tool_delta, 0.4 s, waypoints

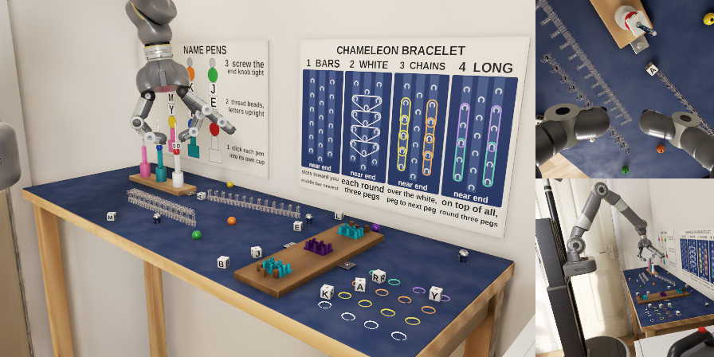R -208 200 1051, 12 99 -3, 97 -11 21, 24, tips 0 -25 158, 30 124 157, 0 22 160, -30 125 157. Base. Camera 336, 0 26 97, 100 0 0

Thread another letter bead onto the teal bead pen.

R495520567497514414501i500500500m500500500r500500500 B500500500
